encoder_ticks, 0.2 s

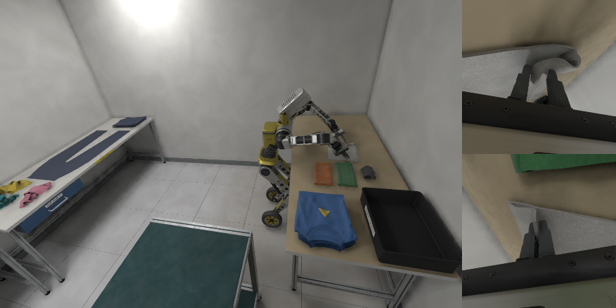R joints 109 19 -126 101 -125 49 10, 554 -54 826, 64 10 -76, -77 0 -64, 3. L joints 101 50 -119 100 -96 25 136, 556 152 832, 52 -47 -71, 81 0 59, 26. Torso joints 299. Base. Camera 148 -1687 1913, -29 79 -54, 96 26 -13
3285,2265,609,3192,624,2607,2164,3,3200,2613,696,3190,960,2330,3592,26,299,0,0,2048

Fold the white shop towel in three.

3284,2265,609,3193,622,2608,2166,0,3201,2613,697,3188,965,2331,3586,26,299,0,0,2048
